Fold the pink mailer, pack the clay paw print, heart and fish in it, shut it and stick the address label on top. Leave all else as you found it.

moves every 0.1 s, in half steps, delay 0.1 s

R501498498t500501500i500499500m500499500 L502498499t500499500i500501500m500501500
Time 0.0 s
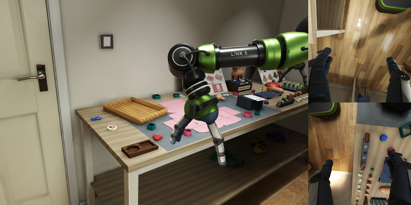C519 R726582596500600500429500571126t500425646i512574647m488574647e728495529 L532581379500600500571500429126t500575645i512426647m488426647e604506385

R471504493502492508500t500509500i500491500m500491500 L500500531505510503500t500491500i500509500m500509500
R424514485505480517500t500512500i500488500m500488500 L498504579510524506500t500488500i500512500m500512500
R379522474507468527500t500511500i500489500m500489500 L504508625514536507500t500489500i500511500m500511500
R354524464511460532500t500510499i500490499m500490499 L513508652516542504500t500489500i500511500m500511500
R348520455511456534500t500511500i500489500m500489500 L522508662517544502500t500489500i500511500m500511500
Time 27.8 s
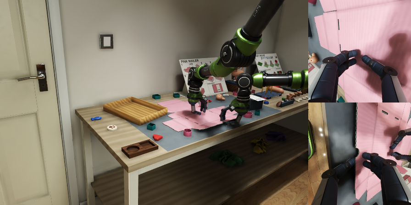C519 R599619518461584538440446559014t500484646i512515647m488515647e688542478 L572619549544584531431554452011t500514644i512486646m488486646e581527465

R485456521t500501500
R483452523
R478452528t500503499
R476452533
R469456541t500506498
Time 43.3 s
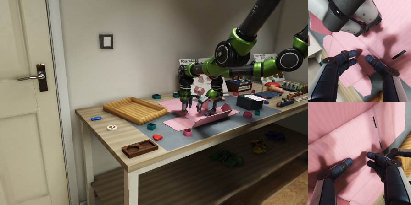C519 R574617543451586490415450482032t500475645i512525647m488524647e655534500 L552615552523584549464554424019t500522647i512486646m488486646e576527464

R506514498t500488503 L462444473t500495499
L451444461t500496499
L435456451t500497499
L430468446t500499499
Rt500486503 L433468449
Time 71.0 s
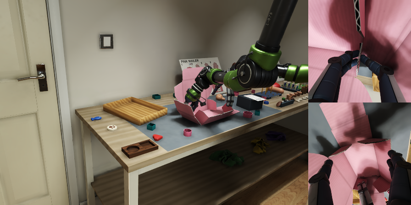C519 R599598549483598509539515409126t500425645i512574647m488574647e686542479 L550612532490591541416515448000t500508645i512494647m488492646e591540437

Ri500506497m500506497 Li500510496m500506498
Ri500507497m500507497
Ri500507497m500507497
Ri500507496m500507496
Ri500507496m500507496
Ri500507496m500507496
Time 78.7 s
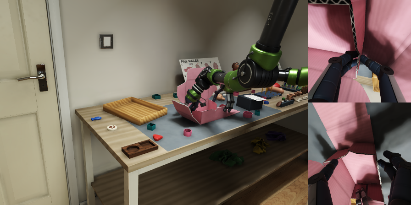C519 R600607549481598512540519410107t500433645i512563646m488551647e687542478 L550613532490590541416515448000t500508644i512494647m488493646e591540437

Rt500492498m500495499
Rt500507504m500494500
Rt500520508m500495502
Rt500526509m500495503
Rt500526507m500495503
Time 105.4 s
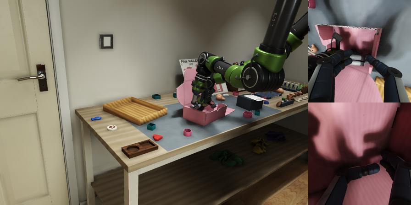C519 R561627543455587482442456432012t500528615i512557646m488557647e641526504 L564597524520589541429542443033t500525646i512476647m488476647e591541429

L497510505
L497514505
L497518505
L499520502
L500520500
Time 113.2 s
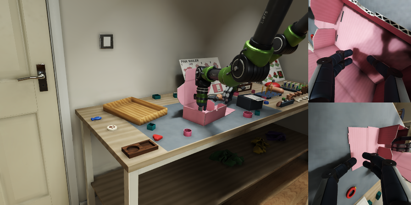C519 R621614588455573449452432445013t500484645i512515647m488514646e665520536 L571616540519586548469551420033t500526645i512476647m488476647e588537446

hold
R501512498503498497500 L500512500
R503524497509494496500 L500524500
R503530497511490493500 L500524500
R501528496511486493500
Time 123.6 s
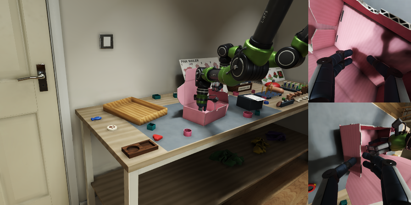C519 R594590563465585460444447437013t500484646i512515647m488514646e660533510 L572617541519586548469552420033t500526645i512476647m488476647e587537448

R444526442
R485510483
R522490521
R544476542
R557478553t500499501
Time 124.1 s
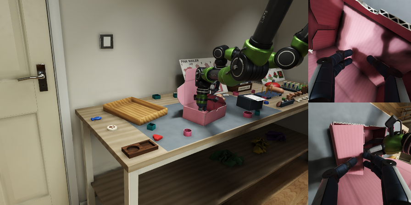C519 R588591557464584460444446437012t500486645i512515647m488515647e658533507 L572617541519586548469552420033t500526645i512476647m488476647e587537448

R563490560 Lt500522503
R569502565m500499500
R570510569
R564504562
R550486547m500498500
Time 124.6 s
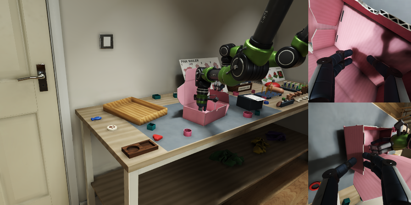C519 R601590570464584459445446437013t500485646i512515647m488515646e662533511 L572617541519586548469552420033t500526646i512476647m488476647e587536448

R545474544
R555472554
R555480554m500501500
R541488537m500501500 Lt500521502
hold
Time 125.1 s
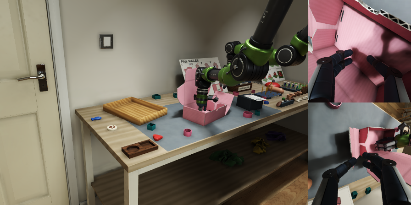C519 R612586580464584459445446437012t500485646i512515647m488514646e664532516 L572617541519586548469552420033t500526646i512476647m488476647e587537448

R505498505
hold
hold
R514510507508508508500t500496500i500503500m500504500
R533520514516516514500t500490500i500510500m500510500
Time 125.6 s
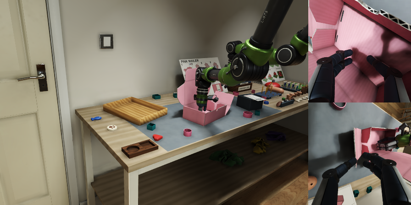C519 R613586582464584460445446437013t500484646i512515647m488515646e665531517 L572617541519586548469552420033t500526646i512476647m488476647e587537448

R548530518521528517500
R553538519517534518500
R541558516498528525500
R523580510481516532500
R501590498472508534500
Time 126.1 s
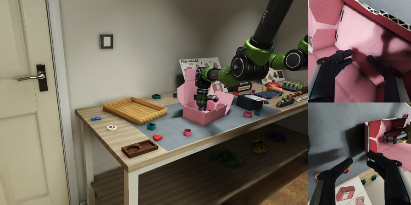C519 R621593586447581473441443443032t500475646i512524647m488524647e673536510 L572617541518586548469552420033t500526646i512476647m488476647e587537448

R480584480473504532500
R458556457480506526500
R441526439489508521500
R429502428496510518500 Lt500522501
R426492422500512515500
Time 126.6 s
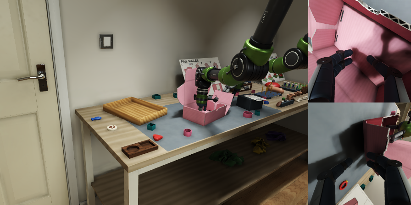C519 R615606580431564465453424455033t500475646i512525647m488524647e674535514 L572617541519586548469551420033t500526646i512476647m488476647e587537448

R432488429505514511500
R438486438510514508500
R445484442516516504500
R446484444519516501500
R445486440530518494500 Lt500521503
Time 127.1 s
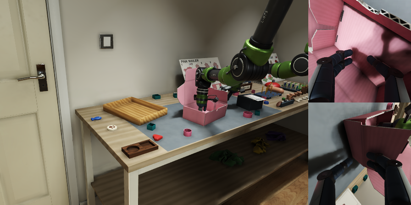C519 R602603567425561475453424455032t500475646i512524647m488524647e676539500 L572617541519586548469552420033t500526645i512476647m488476647e587536448

R443492440543518484500i500501500
R453504448558516468500
R465516460569512457500i500506501
R476526473570508453500i500506502 Lt500519503
R484532486567506456500
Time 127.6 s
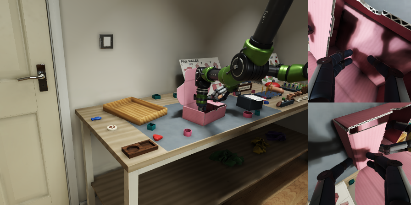C519 R594604558436577506436452440032t500475646i512524646m488524647e680542485 L571617541518586548469552420034t500527645i512476647m488476647e587536448

R490536492554504463500i500502501
R495536495542502472500
R498538499528500480500i500499500 Lt500519502
R500540500
R500542500507500494500i500498500
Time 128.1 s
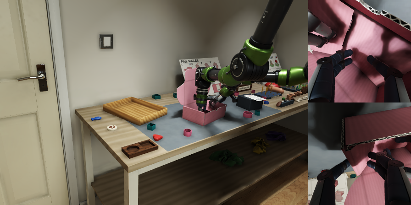C519 R593611557454582533428487431034t500474646i512528647m488524647e678542484 L571617541518586548469551420034t500526646i512476647m488476647e587536448

R502542499i500497500
R501532498i500496500
Lt500518503
Ri500495500
R502502499i500496499
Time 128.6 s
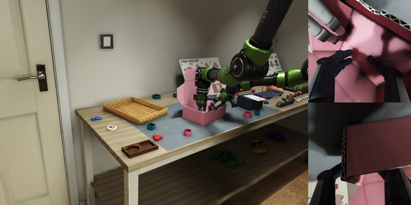C519 R593617557455582534428489431033t500474646i512526647m488524647e676542485 L571617541518586548469551420034t500526646i512476647m488476647e587536448

Ri500496499
Lt500518502
hold
Rt500505499i500498499m500496500
R502500501t500506500i500499500m500495500
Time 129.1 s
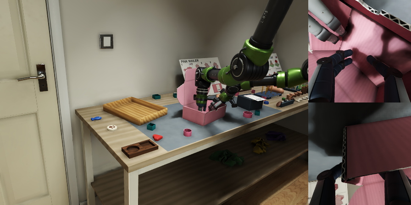C519 R593617557455582534428489431033t500475646i512525647m488524647e676542485 L571617541518586548469551420033t500526646i512476647m488476647e587536448

R503500503m500495500
R505500503t500500499i500499500m500495500
R505500505t500508497i500492498m500493498
R505500505t500516493i500485495m500487495
R505500505t500523489i500480493m500481492
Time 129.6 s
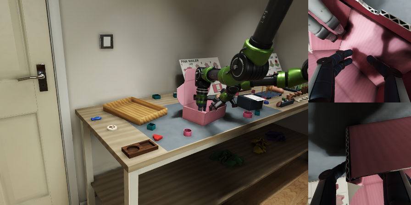C519 R594618558455583534428490431023t500482644i512523647m488520647e676542485 L571617541518586548469551420033t500526646i512476647m488476647e587536448

R505498505t500519491
R507498504t500519492i500482494m500481493
R508498506t500518492
R508496506
hold
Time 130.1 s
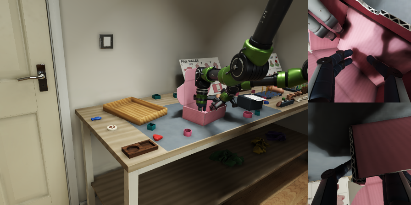C519 R594618559455583534428489431013t500488642i512518645m488517645e676542485 L571617541518586548469551420033t500526646i512476647m488476647e587537448

Rt500516493i500486495m500482493
Rm500482493
Rt500514494i500491497
Ri500491497
Rt500514493i500490497m500483493
Rt500515493
Lt500518502
L500514494
R500498500t500516492i500489496m500482492 L500502492
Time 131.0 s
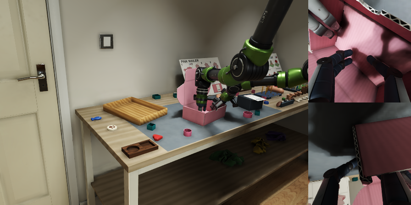C519 R595618559455583534428490431004t500492642i512512644m488513645e677542485 L571617541518586548469551420033t500526646i512476647m488476647e587537448

R500500500 L498488494500502500500
L499482498503516505500
R502502499 L499482504505532513500t500513501
L493484514507544519500t500507500
R502504499 L486484524508548523500t500501500
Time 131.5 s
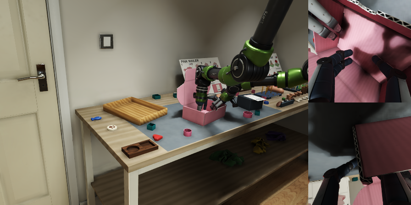C519 R595618559455583534428490431003t500492642i512512644m488513645e677542485 L571614541520586547459551424048t500540647i512476647m488476647e588537447

L476480535507550525500t500490499
R501504498 L470478537507548527500t500486499
L475482529503536520500t500487498
L486490516503520512500t500492499
hold
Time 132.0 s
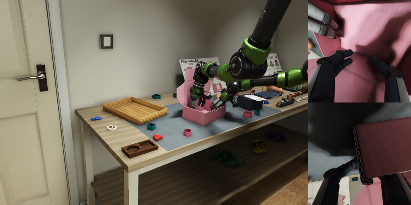C519 R595618559455582534428490431003t500492642i512512644m488513645e677542485 L566611547521587544431545443036t500528646i512476647m488476647e587536450

hold
hold
Lt500490500i500490500m500488500
Lt500483497i500483502m500483502
Lt500477491i500483502m500482502
Lt500478489i500482500m500482500
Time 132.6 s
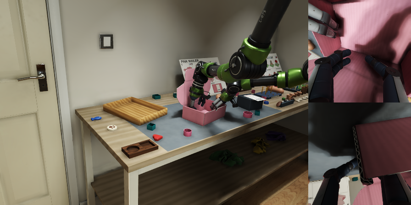C519 R595618559455582534428490431003t500492642i512512644m488513645e677542485 L566611548521587544429545445033t500518645i512468647m488467647e587535451

Lt500479488i500483499m500484499
Lt500481486i500485498m500486498
Lt500483486
Lt500485487i500495499m500495499
Lt500487490
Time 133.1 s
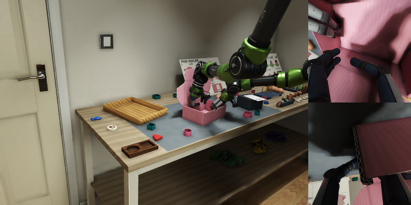C519 R595618559455582534428490431003t500492642i512512644m488513645e677542485 L566611548521587544429545445024t500486627i512445647m488445647e587535451

Lt500491493
hold
Rm500481492
Lt500499499
hold
L503500503
L520508520500502500500
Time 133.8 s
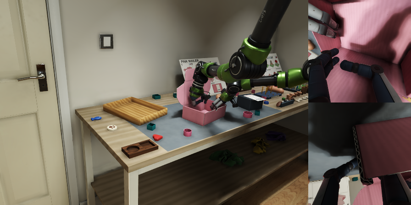C519 R595618559455582534428490431003t500492642i512512644m488513645e677542485 L566611548521587544430545445013t500473616i512443647m488443647e587535451

L537518538
L539534537
L530546527
L519554516
L513556511
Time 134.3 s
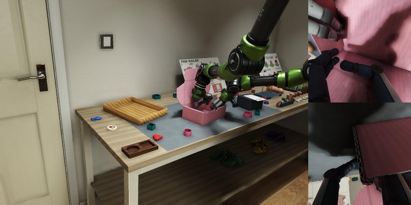C519 R595618559455582534428490431003t500492642i512512644m488513645e677542485 L571616553521587544429545445013t500473616i512443646m488443647e588532457

L515550510
L518540514
L515530510
L510524506
L502520501
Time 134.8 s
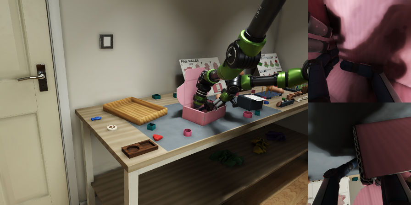C519 R595618559455582534428490431003t500492642i512512644m488513645e677542485 L574625556521587544429545446013t500473616i512443646m488443647e587528466

L501518498i500499500
L501514498i500498501m500498500
Lt500501500m500499500
Lt500503501
Lt500504502
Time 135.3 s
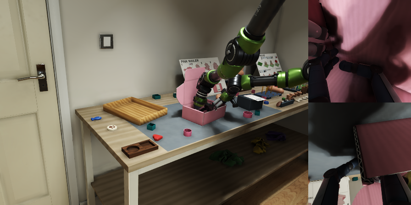C519 R595618559455582535428490431003t500492642i512512644m488512645e676542485 L574627556521587544429545446012t500471614i512442647m488442647e587526469

Lt500505504
Lt500506506
Rt500512495i500492498m500485494
R501502498t500504498i500497499m500495498
R501500498t500499500i500501500m500501500
R499500496500502500500t500498500i500502500m500502500
R499498496t500497500i500503500m500503500
R499496496t500496500i500504500m500504500
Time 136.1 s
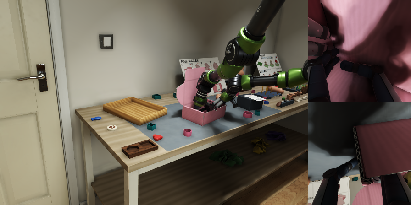C519 R595618559455582535428490432008t500489643i512514645m488514646e676542485 L574627557521587544429545446013t500473616i512444647m488443647e587526469

R499492498500502500500t500488501i500508501m500508500
R503484497494502502500t500487502i500508501m500508501
R507476494488500503500t500490502
R510472491485500504500i500504501
R510462491478498504500m500502500
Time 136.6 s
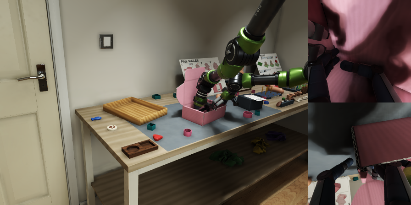C519 R596615558455583532427487433030t500476645i512522646m488523647e678542484 L574627557521587544429545446013t500473616i512444647m488444647e587526469

R509432496456492499500
R502402499433484495500i500501500
R481404491430472492500
R461428479440464491500
R463460479461470494500
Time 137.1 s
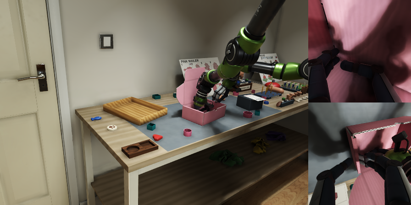C519 R596601556455589499432466435032t500475645i512524646m488524647e675541488 L574627557521587544429545446013t500473616i512444647m488444647e587526469

hold
R490492494491492498500
hold
hold
hold
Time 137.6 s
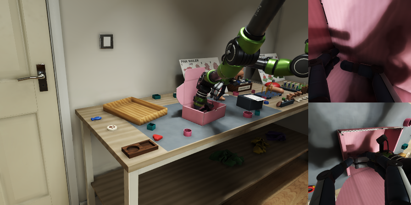C519 R592598553458589483439459433032t500475645i512524646m488524647e669540494 L574627557521587544429545446013t500473616i512444647m488444647e587526469

hold
hold
R501502502
R501502504
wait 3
R500504500500502500500
R498508501
R498514499
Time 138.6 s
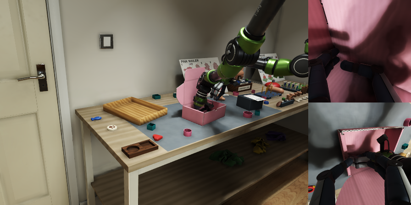C519 R592598553458589483439459433032t500475645i512524646m488524647e669539494 L574627557521587544429545446013t500473616i512444647m488444647e587526469

R498516501500502500500
R500518500
R500520500
R500524500
R499526498t500496501
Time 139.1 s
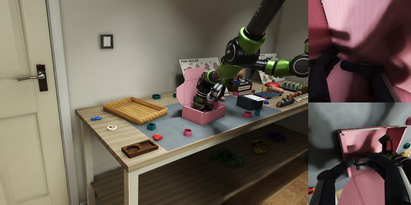C519 R592600553458589484438459433030t500477645i512524646m488524647e669539494 L574627557521587544429545446013t500473616i512444647m488444647e587526469

R501530498t500494502
R501532498t500491503
R501530498t500488504
Rt500484505
Rt500481505
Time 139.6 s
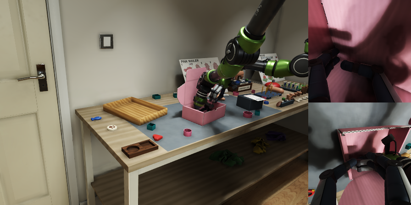C519 R592603553458589485438459433022t500485642i512524646m488524647e668539494 L574627557521587544429545446013t500474616i512444647m488444647e587525469

Rt500479505
Rt500477506
Rt500475506
Rt500473506
Rt500472505 L501516498498500501500
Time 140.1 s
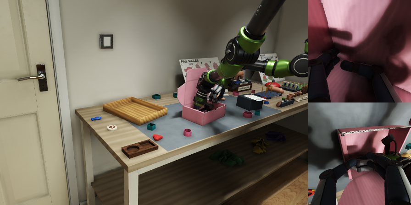C519 R591603553458590485438460433024t500483643i512524646m488524647e668539494 L574627557521587544429545446013t500474616i512444647m488444647e587525470

Rt500471505
Rt500470504
Rt500468504
R507522502t500467503 Lt500513513i500502500m500503500
R504512501t500467503 L499514498t500552529i500510499m500511499
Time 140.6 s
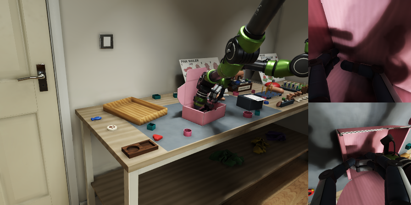C519 R591602553458590485438460433026t500481644i512524646m488524647e668539494 L574627557520587544429544446013t500474616i512444647m488444647e587525470

R504496501t500466503 L498514499500502500500i500510500m500511500
R505482503t500466502 L495516497i500498500m500511500
R508472506 L490518492m500512500
R511474510 L484506488498500499500m500512500
R514478513t500478499 L480490478m500512500
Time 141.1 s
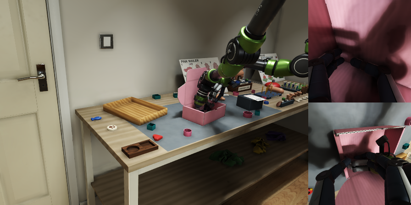C519 R590600552457589484439458433040t500467647i512524646m488524647e668539494 L575625558521587545428545447020t500490629i512449648m488457647e587525470

R515484510t500485499 L473464470m500512500
R510488506t500504500 L469442461t500528513i500499500m500504500
R504482501t500522499 L466422457t500515507i500508500m500504499
R501476496t500524499 L462410456t500497499i500516500m500509497
R498472494t500517498 L457406453t500482492i500521500m500515496
